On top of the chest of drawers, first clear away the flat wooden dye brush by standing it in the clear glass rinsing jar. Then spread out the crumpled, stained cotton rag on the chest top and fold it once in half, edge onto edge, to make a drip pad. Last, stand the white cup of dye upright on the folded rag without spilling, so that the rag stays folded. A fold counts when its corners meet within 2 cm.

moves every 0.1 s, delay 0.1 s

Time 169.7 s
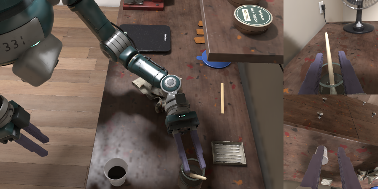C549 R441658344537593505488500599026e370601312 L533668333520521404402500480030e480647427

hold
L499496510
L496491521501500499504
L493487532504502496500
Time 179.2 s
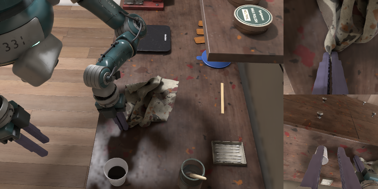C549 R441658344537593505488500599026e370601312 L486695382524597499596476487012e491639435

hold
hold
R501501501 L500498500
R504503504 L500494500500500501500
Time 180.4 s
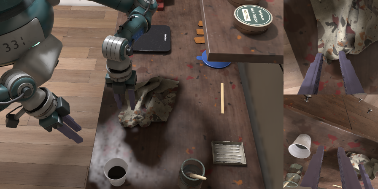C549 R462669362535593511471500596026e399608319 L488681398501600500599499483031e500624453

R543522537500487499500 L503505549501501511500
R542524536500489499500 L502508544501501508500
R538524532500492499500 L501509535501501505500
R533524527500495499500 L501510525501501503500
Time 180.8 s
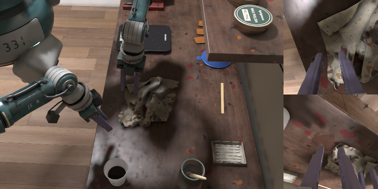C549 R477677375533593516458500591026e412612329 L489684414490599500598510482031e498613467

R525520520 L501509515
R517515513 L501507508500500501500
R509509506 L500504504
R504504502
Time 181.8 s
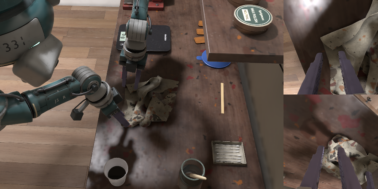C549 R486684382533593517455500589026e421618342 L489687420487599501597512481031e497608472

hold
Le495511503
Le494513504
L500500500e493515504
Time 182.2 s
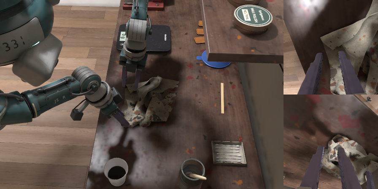C549 R486684382533593517455500589026e421618342 L489687420487599501597513481031e495611473

R500500500 Le492516504
Le489521503
Le486526503
Le484529502
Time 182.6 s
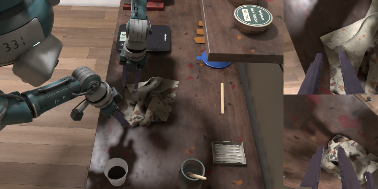C549 R486684382533593517455500589026e421618342 L489687420487599501597513481031e492617474

Le482531500
Le479532497
L501500500500500499500e478532494
Le484524494
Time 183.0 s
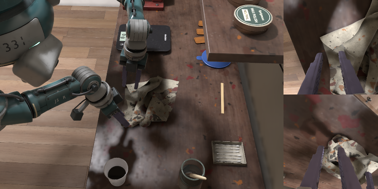C549 R486684382533593517455500589026e421618342 L489687420487599500597513481031e485628474

L500501500
hold
hold
R500501500501503500504 L500501500500501499509
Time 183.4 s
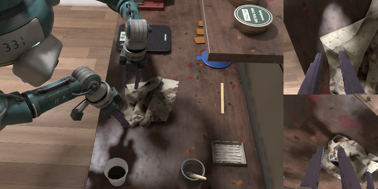C549 R486684382533593517455500589026e421618342 L489687420488599500597512481031e481635473

R500502501502506501500 L500502501500503499500e504493503
R499503503505511503500e501500502 L500504502500506497500e506488505
R500504504507515504500 L500506503499509496500
R499505505508518504500 L500507503499511495500
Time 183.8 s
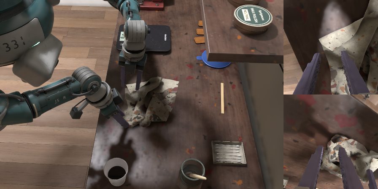C549 R486685383533593518467493594030e421618342 L490689421492600501596508474040e482631474

R499506505508519504500 L500507502499511495500
R499506504507517504500 L500507502499510495500
R499508504506516504500 L500508502499509496500
R499513503504511503500 L500510502499506497500
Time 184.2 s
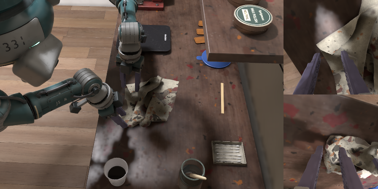C549 R486688385532593519491483598030e421622344 L489692422498600500592502461040e482630476

R500516502503506501500 L500512501
R500514500 L500511500500501499500
R500510499 L500507500
R500505499
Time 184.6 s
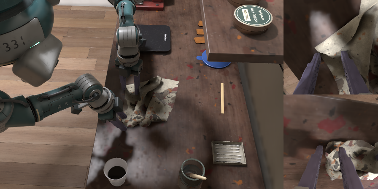C549 R486693386532593520497480598030e420624346 L489695422500600500591500458040e481631477

L500501500
hold
R500500500500500500497 L500500499500500500497
L500500500
hold
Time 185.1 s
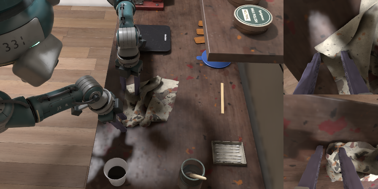C549 R486694385532593520497480598030e420625346 L490696422500600500591500458040e480631476

hold
R500500500500500501497 L500500500500500500497
hold
R500500500500500500497 L500500500500500500497
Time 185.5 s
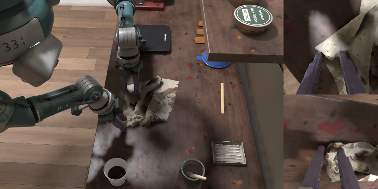C549 R486694385531593520497480598024e420625346 L489696422500600500591500458034e480631476

hold
R500500500500500500497 L500500500500500500497
hold
R500500500500500500497 L500500500500500500497
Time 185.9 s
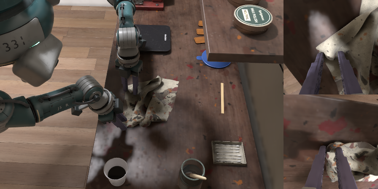C549 R486694385532593520497480598018e420625346 L489696422500600500591500458028e480631476

hold
R500500500500500500497 L500500500500500500497
hold
R500500500500500500497 L500500500500500500497
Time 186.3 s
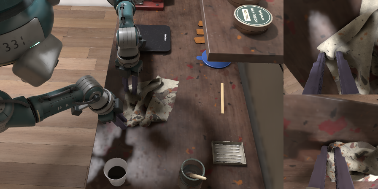C549 R486694385532593520497480598012e420625346 L489696422500600500591500458022e480631476

hold
R500500500500500500497 L500500500500500500497
hold
R500500500500500500497 L500500500500500500497
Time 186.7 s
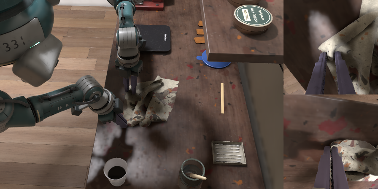C549 R486694385532593520497480598002e420625346 L489696422500600500591500458016e480631476

hold
L500500500500500500497
R500500500500500500507
L500500500500500500497
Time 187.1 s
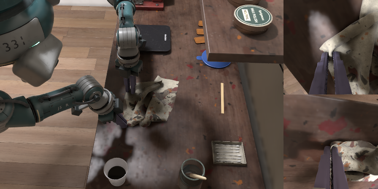C549 R486694385532593520497480598001e420625346 L489696422500600500591500458009e480631476

hold
L500500500500500500497
hold
hold
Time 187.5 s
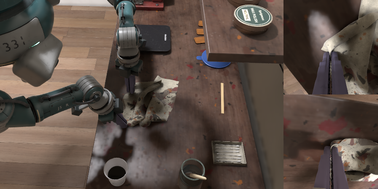C549 R486694385532593520497480598002e420625346 L490695422500600500591500458003e480631476

R500497498500500499500 L501497503499498502500
R501492496 L502492506499496503500
R503485493500500498500 L505484510497493504507
R503481491499501497500 L506479512497491505500
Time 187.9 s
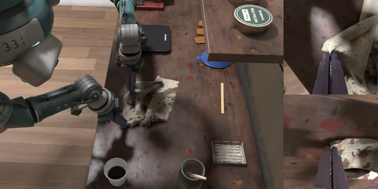C549 R486691384533592520497480598002e420624344 L491692424497600498593502463003e480628479

R503482492 L506480512497492505500
R502488493 L504486509498494504500
R501494495499500499500 L502493506
hold
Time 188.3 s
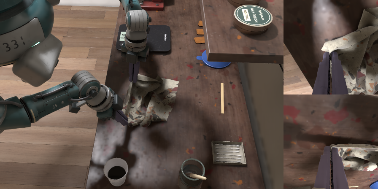C549 R487685382536591520497480598002e419621341 L492686427492599493595506471003e478624483

R499500496499500500500
R499501496
L501501502
hold
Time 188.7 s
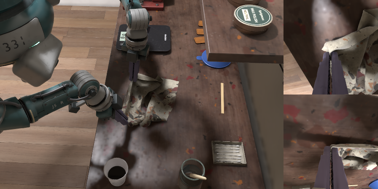C549 R487685382536591520496480598002e419621341 L492686427492599493595506471003e478624483

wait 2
R504495495499501498500 L503495500499497501500
R509487492498501496500 L507487496497493502500
R516478489498501494500 L512477492493489503500
R520471487498501492500e502484493 L515470489491485504500
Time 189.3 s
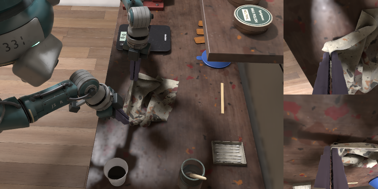C549 R489682381539590519496481598002e419620340 L494683425490599488597507476003e477624484

R523467486498502490500 L517466488489483504500
R523465486497502489500 L518465487489483505500
R523465488496501489500 L519465487488483504500
R523465488495501489500 L520465487488483503500
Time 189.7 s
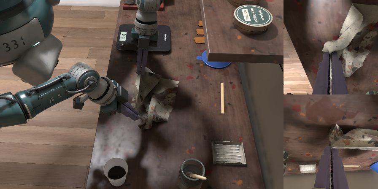C549 R498669376551584516496484599002e420614338 L500669421489595471599510497003e477626483

R523466489495501489500 L520466489487483503500
R523465489494501489500 L521466489487483502500
R522465489493500489500 L522466490487483502500
R522466489493501489500 L522466490487484502500
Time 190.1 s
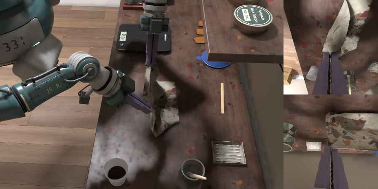C549 R507655372563577509495492600002e422608338 L509655416495588453597515518003e478627481

R523468490494501488500 L524468490487484501500
R526469490496501488500 L526469490487484499500
R527472490498501488500e505491505 L528472490487484497500
R529474490500501488500 L529474490487483496500
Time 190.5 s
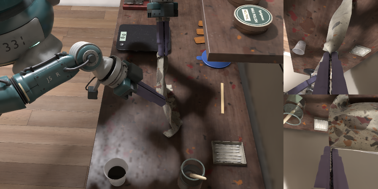C549 R515644369573568504495499600002e423606339 L517644413504580440592520533003e480627480

R532479491500502487500 L532479491487484495500
R534484492500503486500 L534485492488485493500
R530493494500503488500 L531492494491488493500
R523499496500503491500 L524498496494491493500
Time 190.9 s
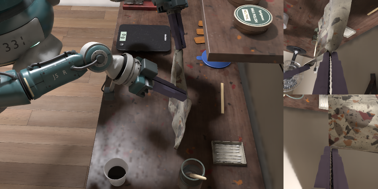C549 R529635365585553502498500600002e427605345 L531635409526566429584521550003e480630478

R514501498500502494500 L514500498
L505501500499498498500
hold
hold
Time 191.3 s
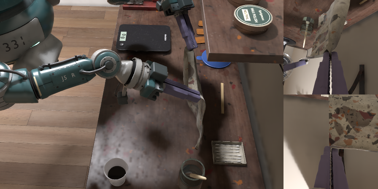C549 R534635364588547500500500600002e428607348 L536635408533562429581519555003e480631477

hold
hold
hold
hold
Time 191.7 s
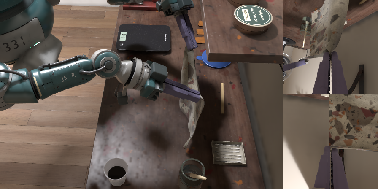C549 R534635364588547500500500600002e428607348 L536635408533562429581519555003e480631477

hold
hold
hold
hold
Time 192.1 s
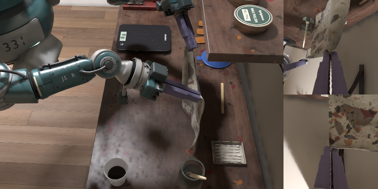C549 R534635364588547500500500600002e428607348 L536635408533562429582519555003e480631477

hold
hold
hold
hold
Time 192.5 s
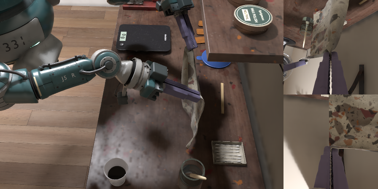C549 R534635364588547500500500600002e428607348 L536635408533562429582519555003e480631477

hold
hold
hold
hold
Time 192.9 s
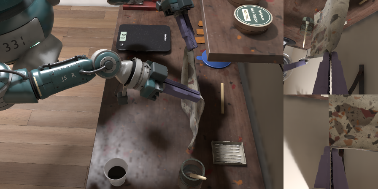C549 R534635364588547500500500600002e428607348 L536635408533562429582519555003e480631477

hold
hold
hold
hold
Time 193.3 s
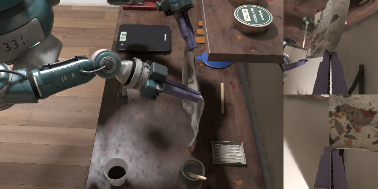C549 R534635364588547500500500600002e428607348 L536635408533562429582519555003e480631477

hold
hold
hold
hold
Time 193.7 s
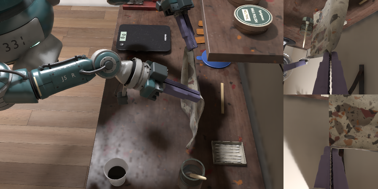C549 R534635364588547500500500600002e428607348 L536635408533562429582519555003e480631477

hold
hold
hold
hold
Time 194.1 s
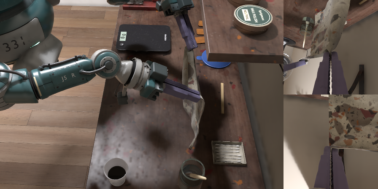C549 R534635364588547500500500600002e428607348 L536635408533562429582519555003e480631477

hold
hold
hold
R498502500500500501500 L498502500500498502500
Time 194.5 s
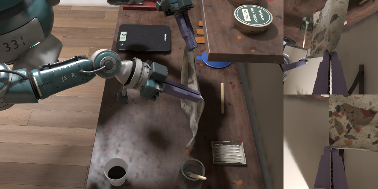C549 R534635364588547500500500600002e428607348 L536635408533562429582519555003e480631477

R495505500500500502500 L495506500500496505500
R490511500500500504500 L490511501501494510500
R486516501500500506500 L486516502501491514500
R482519501500500507500 L483519502501489517500
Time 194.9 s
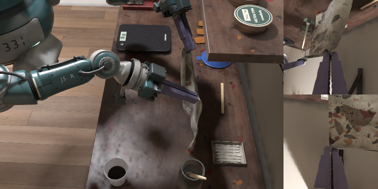C549 R531638364587550500500500600002e426608346 L533638408532565431576526560003e478632478

R481520501500500508500 L481521502502489518500
R479522501500500508500 L479522502504489517500
R477524501500500509500 L476524503506489517500
R474526501500499510500e493503489 L474527504507489517500
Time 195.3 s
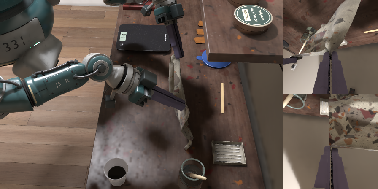C549 R525645365582558500500500600002e424610343 L527645409527573437560539570003e477632478

R473527501500499510500e491502488 L473528504508490516500
R473527500500499510500 L473528504509490516500
R472527501500500510500 L473527503509490516500
R472527501499499510500 L473527504510490516500
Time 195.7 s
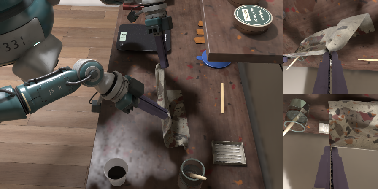C549 R513657365573569501499500600002e420612338 L515658410516585450537542583003e475633479

R472528501499499510500 L472527504510490516500
R471529500500499511500 L470528504511490515500
R469530500500498511500 L469529504513491514500
R468530500499497511500 L468530504515492514500
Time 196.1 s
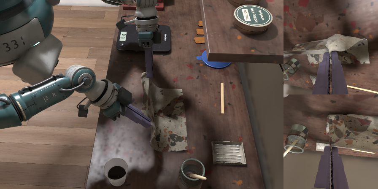C549 R503666366564577501498500600002e418614335 L505667411505592461519537591003e476632479

R468531500499497511500 L468530504515493513500
R468531500499497510500 L469529504515493513500
R468531499499497510500e492506495 L469529504515493512500
R470529499499497509500 L471527504514494510500
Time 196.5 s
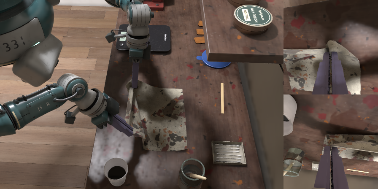C549 R489680367551586504493500600002e413619332 L491680412488598482502519598003e481633474

R474527499499498509500 L474526503512496507500
R477525499498498508500 L477523503510497504500
R480522498498498507500 L480521503508498501500
R485516498499498505500 L486516502505499500500
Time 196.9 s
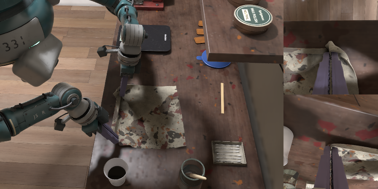C549 R479689367542591505490499600002e411621332 L481689413481598494496505600003e480637470

R491511498499499503500 L491511502504500500500
L496505502
R499502497 L499502502
hold
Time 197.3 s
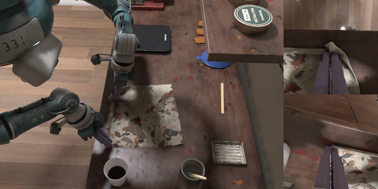C549 R475694367537593505488499599002e410623332 L477694413481598499494500600003e478640468

hold
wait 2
R501500497499500500526 L501500502501500500539
hold
hold
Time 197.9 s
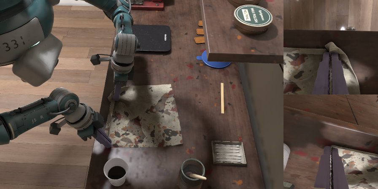C549 R475694367537593505488499599006e410623332 L477694413481598499494500600003e478640468

hold
hold
hold
hold
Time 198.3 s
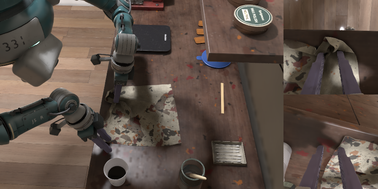C549 R475694367537593504488500599028e410623332 L477694413481598500494499600034e478640468

hold
hold
hold
R501496501 L500496500e505497501
R501489501 L500489500e511491502
